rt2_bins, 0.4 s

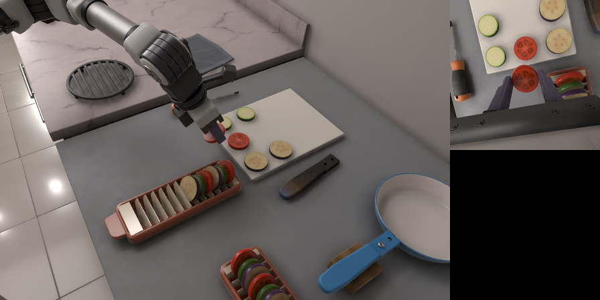R 676 -365 80, 38 -15 -91, -37 -93 0, 45. Base. Camera 258 -687 593, 55 38 -74, 60 -80 3

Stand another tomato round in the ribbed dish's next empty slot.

0 68 157 136 114 92 130 153 128 128 128
